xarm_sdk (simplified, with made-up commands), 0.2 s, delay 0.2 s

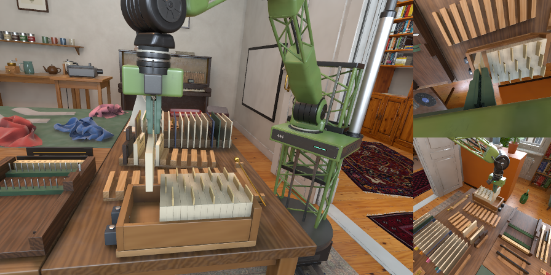R 1010 85 192, 0 0 -100, -85 52 0, 2. Base. Camera 1241 492 346, -65 -69 -31, -74 67 7
arm.set_servo_cartesian([1009.7, 85.0, 192.0, -179.9, -0.2, -121.4])
arm.set_gripper_position(16)
base.move(0.0, 0.0, 0.0)

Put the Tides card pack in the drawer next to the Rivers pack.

arm.set_servo_cartesian([1012.4, 101.5, 193.5, -180.0, -0.1, -122.0])
arm.set_gripper_position(0)
base.move(-0.1, 0.0, 0.0)
